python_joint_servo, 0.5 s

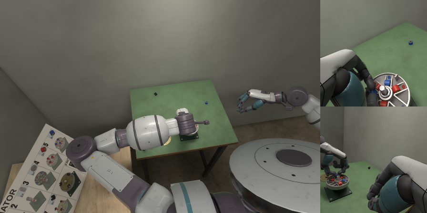R joints 51 76 -21 126 108 -46 -3, 564 -223 185, -8 50 -86, 75 60 28, 0, tips 20 51 153, 30 65 154, 5 64 154. L joints 97 50 -79 139 41 -89 91, 567 75 87, 0 -14 -99, -100 -6 1, 1, tips 24 -41 134, 28 -69 136, 9 -55 83. Torso joints 428. Base. Camera 45 285 1029, 58 -8 -81, -13 -99 0
right.servo_j([0.882, 1.327, -0.375, 2.198, 1.885, -0.797, -0.047])
right.gripper.move(0.000)
right.move_thumb(0.020, 0.051, 0.153)
right.move_index(0.030, 0.065, 0.154)
right.move_middle(0.005, 0.064, 0.154)
left.servo_j([1.693, 0.876, -1.384, 2.418, 0.708, -1.548, 1.591])
left.gripper.move(0.001)
left.move_thumb(0.024, -0.041, 0.134)
left.move_index(0.028, -0.069, 0.136)
left.move_middle(0.009, -0.055, 0.083)
torso.move(0.428)
base.move(0.000, 0.000, 0.000)

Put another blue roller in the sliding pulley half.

right.move_thumb(0.021, 0.054, 0.152)
right.move_index(0.030, 0.062, 0.154)
right.move_middle(0.006, 0.063, 0.154)
left.servo_j([1.682, 0.878, -1.390, 2.415, 0.693, -1.538, 1.587])
left.gripper.move(0.000)
left.move_thumb(0.025, -0.045, 0.132)
left.move_index(0.028, -0.066, 0.134)
